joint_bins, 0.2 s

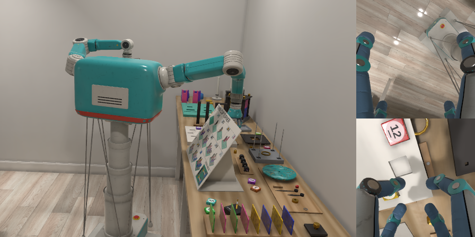R joints 74 125 -113 117 -83 50 -42, 202 -595 86, 1 0 -100, -75 -67 -1, 41, tips 0 -27 123, 27 0 123, 0 27 123, -28 0 123. L joints 96 47 -67 112 -75 95 -8, 378 109 277, 1 0 -100, -5 -100 0, 126, tips 0 73 123, 73 0 123, 0 -73 123, -73 0 123. Torso joints 470. Base. Camera -1600 -657 665, 94 20 -29, 22 -97 6

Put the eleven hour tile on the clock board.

126 124 130 113 140 129 179 83 128 128 128 128 128 128 128 128 128 128 128 128 128 128 128 128 128 128 128 255 128 128 128 128 128 128 128 128 128 128 128 128 127 128 128 128
